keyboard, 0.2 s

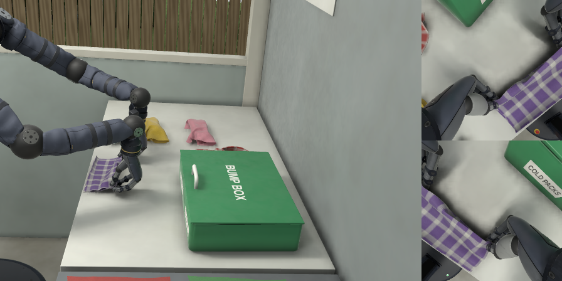R -244 806 1476, -67 74 -3, 73 66 17, 0, tips 12 39 124, 21 51 126, 4 52 126, -13 47 121, -27 49 109. L -254 806 1692, -67 74 -4, -74 -66 9, 0, tips 16 -41 126, 23 -55 127, 4 -51 126, -13 -47 121, -28 -49 109. Base. Camera 832, 3 39 92, 100 -8 0

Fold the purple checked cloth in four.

R> d13 f2 w1 j1 L> d13 f1 w1 j1
